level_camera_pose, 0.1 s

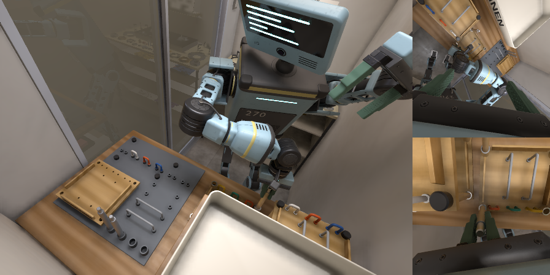R 291 639 367, -5 98 -17, -97 0 25, 17. L 323 198 332, -43 90 0, -89 -42 -17, 110. Base. Camera 780, 7 70 71, 100 -10 0
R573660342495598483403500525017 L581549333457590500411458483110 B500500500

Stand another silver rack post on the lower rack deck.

R573660342495598483403500525028
